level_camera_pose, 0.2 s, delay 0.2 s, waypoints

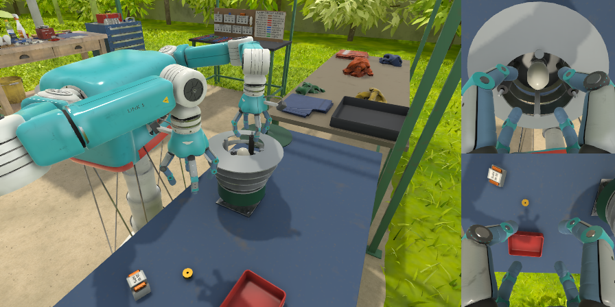R -86 367 469, 0 100 -1, 96 0 27, 69, tips 0 -41 123, 41 0 123, 0 41 123, -41 0 123. L 68 382 722, -1 100 1, 28 1 -96, 69, tips 0 41 123, 41 0 123, 0 -41 123, -41 0 123. Base. Camera 679, 1 54 84, 100 -1 0
R478592367500600499596500527069t500500500i500500500m500500500r500500500 L517595430499600501528501404069t500500500i500500500m500500500r500500500 B500500500

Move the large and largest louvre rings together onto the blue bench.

R478592367500600499596500528070t500501500 L513602433499600501528501404069m500499500r499500500
